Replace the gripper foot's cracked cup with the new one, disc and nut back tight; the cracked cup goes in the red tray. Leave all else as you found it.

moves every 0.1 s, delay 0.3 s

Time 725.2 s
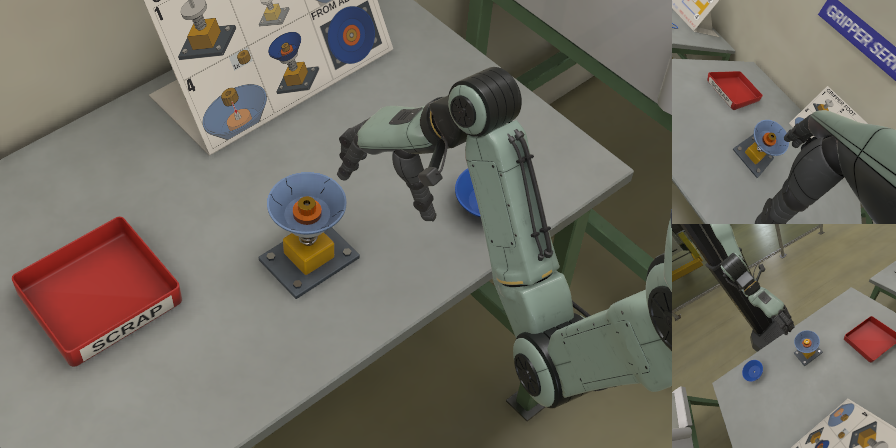C551 R515797505500600500419500559115t519487648i527625649m505626650r484626645e569801438

hold
R500498500
R500492500e500492500
R500483500e500483500
R500477500e500478501
R500474500e498477503
R500476500e499478502
R500479500e500479500
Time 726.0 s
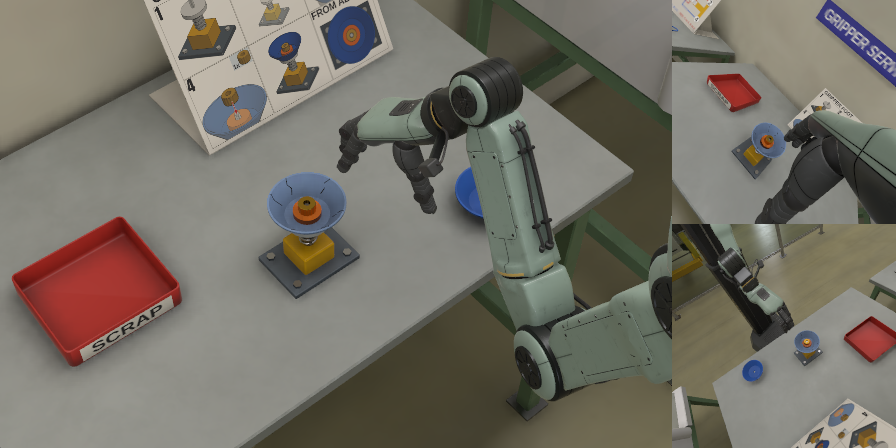C551 R515792505500600500419500559115t519487648i527625649m505626650r484626645e569798438

R500480500e500480499
R500479500e500480500
R500481499e500480499
R500482500e501481498
R500487500e502483496
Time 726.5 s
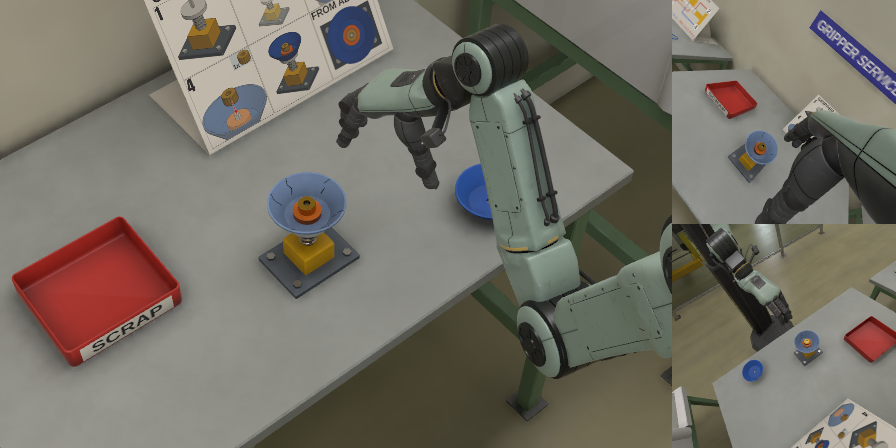C551 R515779505500600500419500559115t519487648i527625649m505626650r484626645e568785439

R500494500e502490497
hold
hold
R500499500
hold
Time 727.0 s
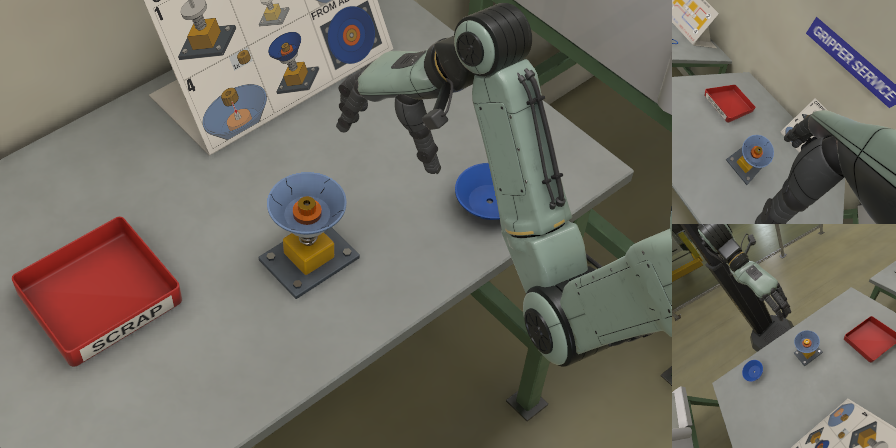C551 R515772505500600500419500559115t519487648i527625649m505626650r484626645e569776437

hold
B507500500
B519500500
B532500500
B542500500
B548500499
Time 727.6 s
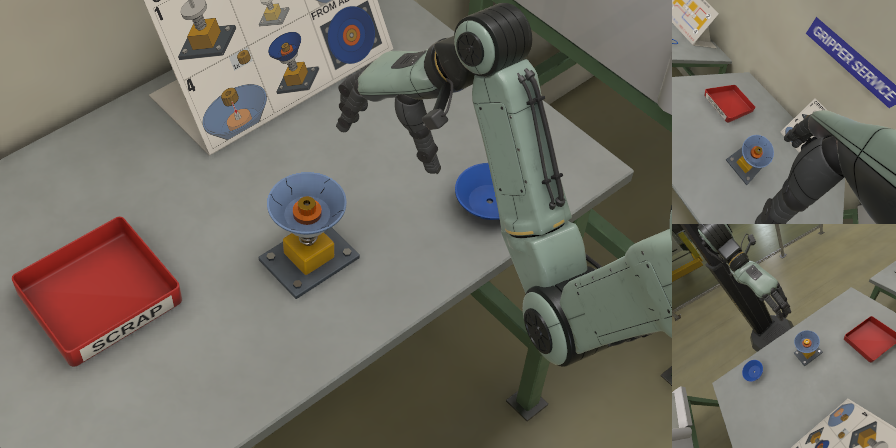C551 R515772506500600500419500559115t519487648i527625649m505626650r484626645e568776438

B549500499
B545500500
B537500500
B526500500
B512500500
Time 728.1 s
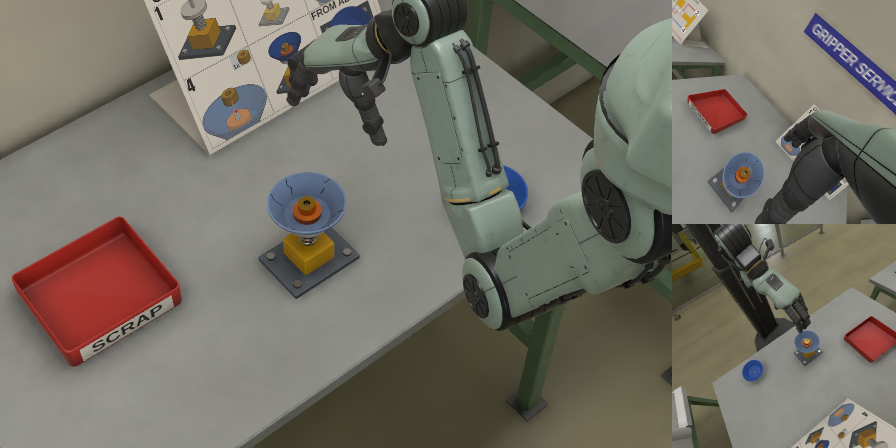C551 R496773520500600500419500559115t519487648i527625649m505626650r484626645e550776452

hold
hold
hold
hold
hold
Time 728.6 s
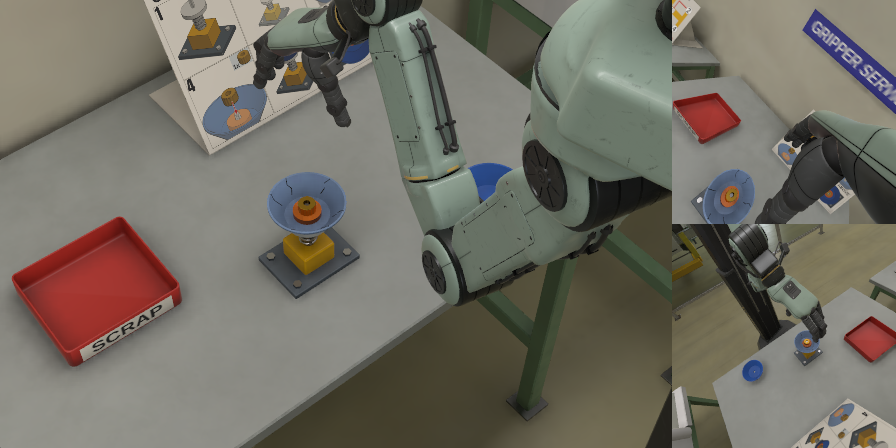C551 R486773527500600500419500559115t519487648i527625649m505626650r484626645e540776459

hold
Ri498500500m500485500r500494501
Ri495500500m500453488r500468498
Ri494500499m502434460r501430472
Ri495500499m503448444r503432442
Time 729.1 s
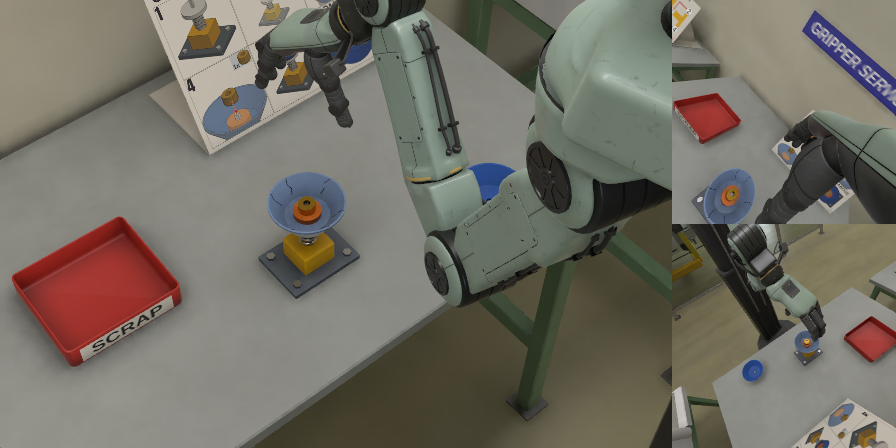C551 R487772527500600500419500559115t519487648i527625649m505626650r484626645e540776458

Rm503476455r507464443
Rr502492468
Rm500499494r499500488
Rr500499494
hold
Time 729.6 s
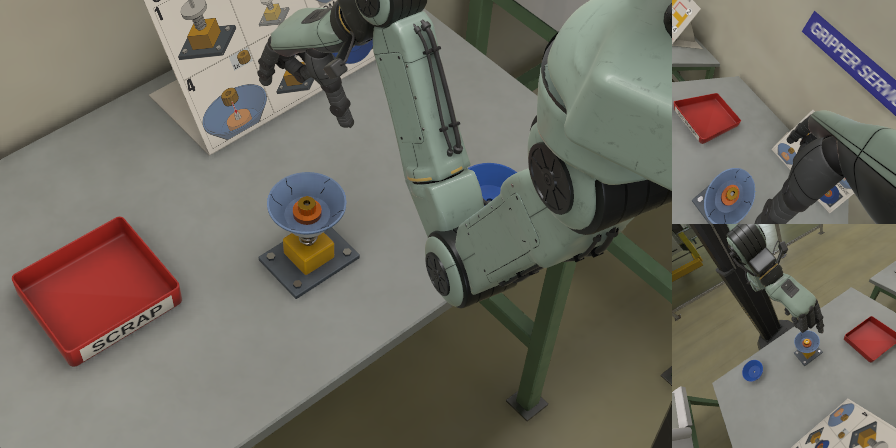C551 R487772526500600500419500559083t519487647i520625648m508554596r487549593e540776458

hold
R500502500500502500500t500501500i499494502
R500504499500505500500t500504501i499489502
R500507498500509500500t500507501i500486501
R500509498500512500500t500509501i500488500
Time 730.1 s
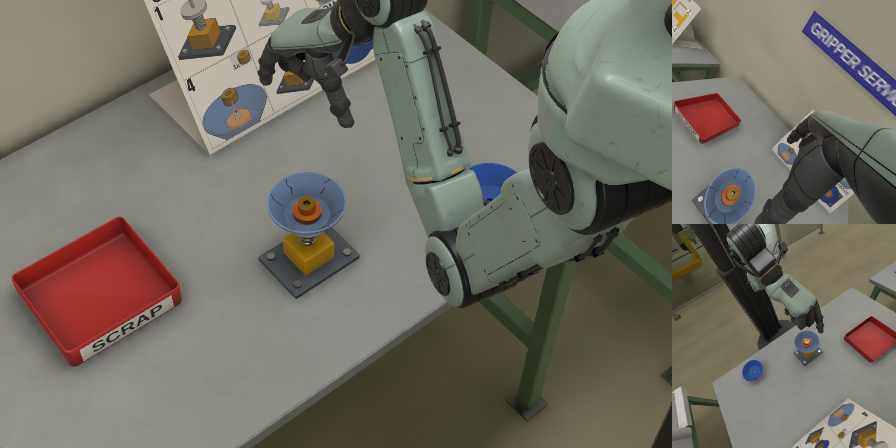C551 R487772526500600500419500559082t519487647i520625648m508553590r487548580e540776458

R499512498500515500500t500511500i500490500
R499514497500517500500t500511500i500490500
R499514497500518500500t500511500i500489500
R500514497501518499500t500510500i500489500
R500514497501518499500t500511500i500489500
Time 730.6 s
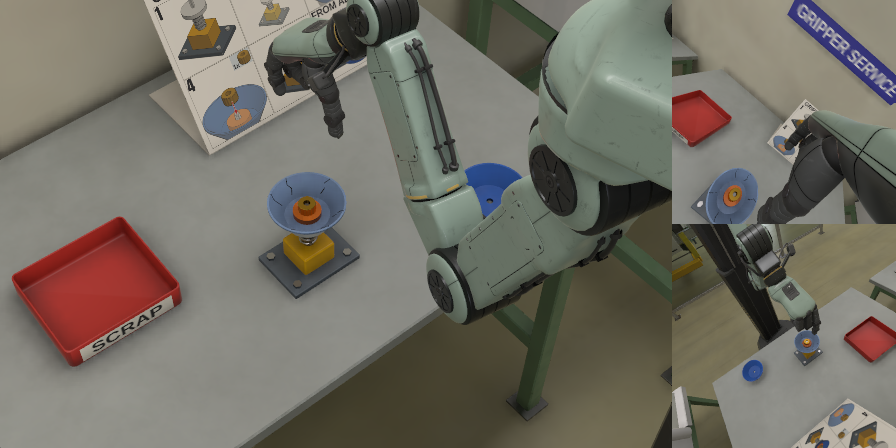C551 R487777526500600500432500574062t520498649i519607650m508553590r487548580e541779453

R500514497500517500500t500511500i500489500
R499513498500517500500t500511500i500495500
R499514498500518500500t500510500i500495500
R499514498501518500500t500510500i500496500
R500514497501517500500t500508499i501488498m500500499r500500499
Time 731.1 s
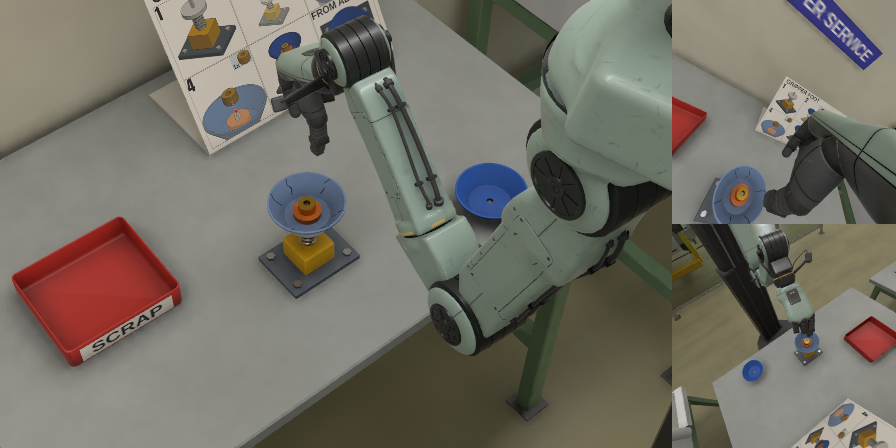C551 R487784524500600500461500592037t520515649i520589650m508552590r487548580e541781444

R500514497500517500500t500499500i500499500m500501500r500501500
R500514498500517499500t500499500i500501500m500500501
R499514498500517499500t500504500i500498500m500500501
R499514497500518500500t502521495i503481495m500500497r500500497
R500514497500518500500t500502500i500502500m500500499r500499500
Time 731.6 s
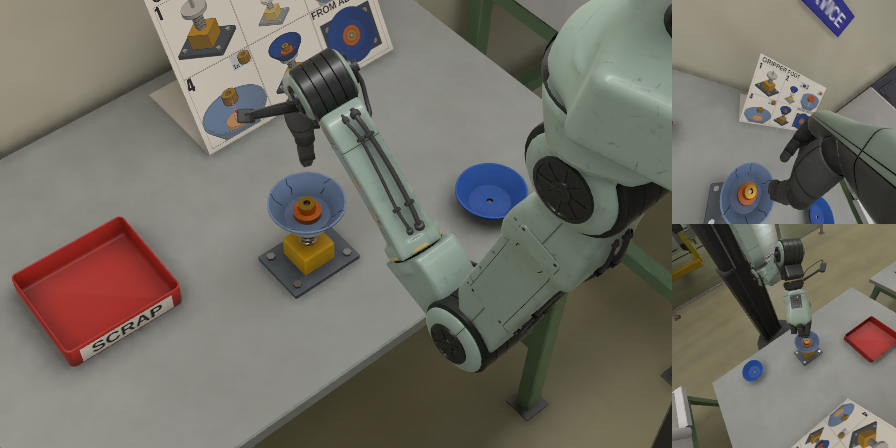C551 R486792523499600500495500600019t520528648i520580649m508552589r487548579e540783440

R499513498500517500500
R499513498500517500500i498512503m500500502
R499514498500518499500
R500514498500518499500
R500514498500517500500
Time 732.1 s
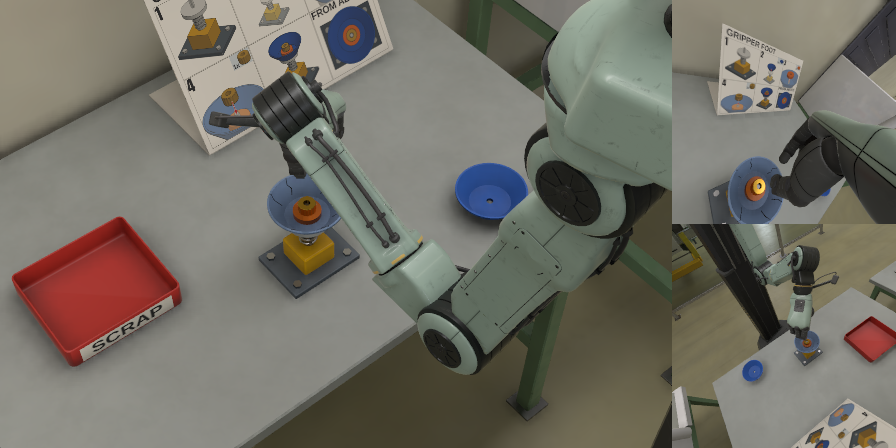C551 R486800522500600500529500596014t520533648i521580649m508553589r487548579e538782439

R500517498500515500500
R500519499500514500500
R500516499499510500500
R499510500499505500500
R499505500500502500500
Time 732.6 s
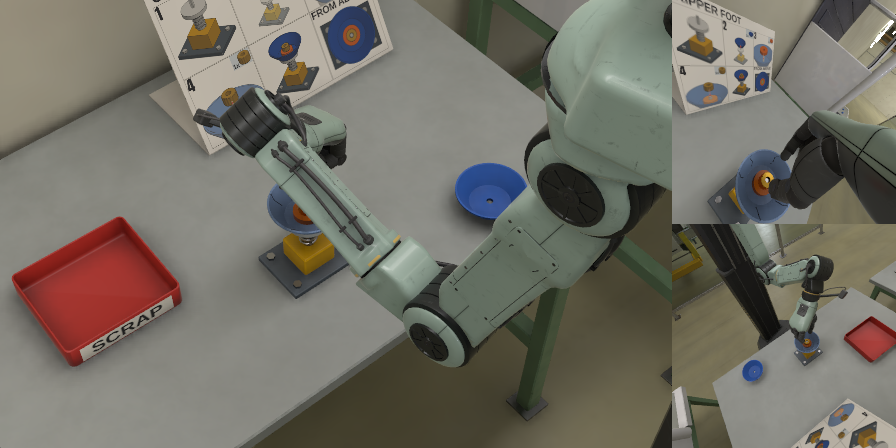C551 R486808521500600500558500581020t519529649i520584650m508553590r487548580e533781441

R500502500500501500500
hold
hold
hold
R500501499500501500500t500499500
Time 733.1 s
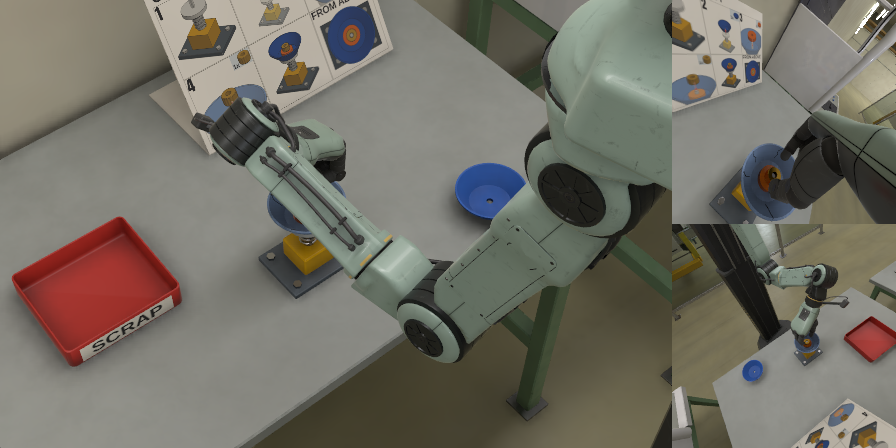C551 R486814521500600500567500574020t519529649i520584650m508553590r487548580e532780442

R501504499500503500500
R501508499500506500500
R501511499500509500500
R501513499500510500500
R501513499500509500500t500502500i500497500
R501509499500507500500t500505500i500494500
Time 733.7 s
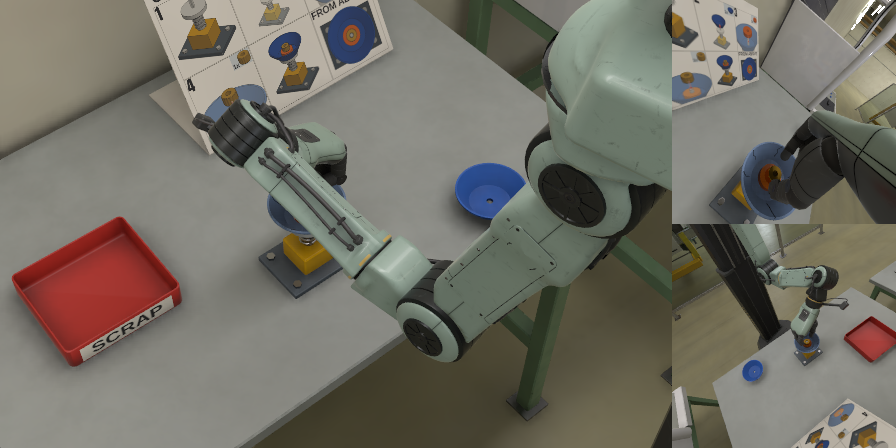C551 R486816520500600500571500571021t519528649i520584650m508553590r487548580e531780442

R500505500500504500500i500494500
R500502500500502500500t500504500i501494500
Rt500504500i500498500
Rt500504500
Rt500502499i501494498
